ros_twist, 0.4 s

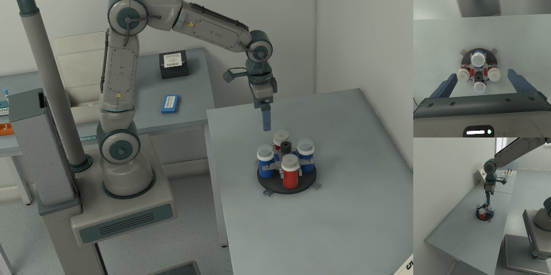R 474 -63 1078, 1 0 -100, 16 99 0, 110. Base. Camera 30 -1281 1976, 17 78 -60, 95 -30 -11

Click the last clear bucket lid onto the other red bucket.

twist: {linear: {x: -0.045, y: -0.022, z: 0.006}, angular: {x: 0.00, y: -0.02, z: -0.03}}
gripper: {position: 0.110}
cmd_vel: {linear: {x: 0.000, y: 0.000}, angular: {z: 0.000}}
